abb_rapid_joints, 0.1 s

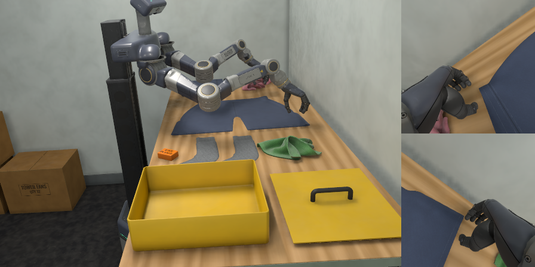R joints 30 75 -63 58 50 -69 21, 700 -238 80, -1 0 -100, 100 0 -1, 39, tips 16 23 124, 21 74 125, 4 79 125, -12 78 122, -27 79 109. L joints -39 79 75 87 -54 -75 -41, 603 227 95, -1 0 -100, -100 -9 1, 43, tips 15 -20 124, 21 -76 125, 4 -79 125, -12 -78 122, -27 -80 109. Torso joints 472. Base. Camera 350 -1820 639, -5 93 -38, 100 2 -8
T_ROB_R: MoveAbsJ [30.2,75.4,-62.7,57.7,49.5,-69.4,21.3], vmax, fine, tool0;
T_ROB_R: g_MoveTo 38.5;
T_ROB_R: Set_thumb [15.8,23.1,123.8];
T_ROB_R: Set_index [20.9,74.3,124.9];
T_ROB_R: Set_middle [4.2,79.0,124.8];
T_ROB_R: Set_ring [-12.2,78.0,121.6];
T_ROB_R: Set_little [-27.4,79.4,109.1];
T_ROB_L: MoveAbsJ [-38.6,78.6,75.2,87.1,-53.9,-75.5,-40.5], vmax, fine, tool0;
T_ROB_L: g_MoveTo 43.3;
T_ROB_L: Set_thumb [15.5,-19.5,123.9];
T_ROB_L: Set_index [20.8,-76.4,125.3];
T_ROB_L: Set_middle [4.3,-79.3,124.9];
T_ROB_L: Set_ring [-12.2,-78.2,121.5];
T_ROB_L: Set_little [-27.4,-79.8,109.1];
Set_torso [472.5];
Set_base [0.0,0.0,0.0];

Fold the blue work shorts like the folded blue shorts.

T_ROB_R: MoveAbsJ [25.3,76.6,-61.9,49.8,49.4,-66.3,19.5], vmax, fine, tool0;
T_ROB_R: g_MoveTo 40.4;
T_ROB_R: Set_thumb [14.6,21.0,124.0];
T_ROB_R: Set_index [20.9,74.3,125.2];
T_ROB_R: Set_middle [4.2,77.7,124.8];
T_ROB_R: Set_ring [-12.2,74.6,121.6];
T_ROB_R: Set_little [-27.4,77.1,109.1];
T_ROB_L: MoveAbsJ [-38.9,76.8,76.3,85.5,-51.0,-74.1,-42.1], vmax, fine, tool0;
T_ROB_L: g_MoveTo 39.3;
T_ROB_L: Set_thumb [15.0,-20.1,124.3];
T_ROB_L: Set_index [20.8,-74.4,125.4];
T_ROB_L: Set_middle [4.3,-76.9,125.3];
T_ROB_L: Set_ring [-12.2,-74.9,121.5];
T_ROB_L: Set_little [-27.4,-78.1,109.1];
Set_base [-0.2,0.0,0.0];
